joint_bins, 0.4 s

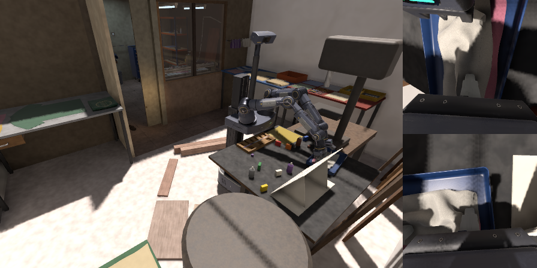R joints -22 81 -45 51 32 40 -8, 721 -126 826, 35 0 -94, 1 -100 0, 0. L joints -26 78 -24 56 -6 33 -65, 691 21 825, 39 0 -92, -92 -1 -39, 0. Torso joints 546. Base. Camera 988 -1538 1759, -64 58 -51, 67 74 0

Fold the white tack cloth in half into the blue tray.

132 125 130 130 127 126 123 0 128 128 128 128 128 128 128 1 128 128 128 128
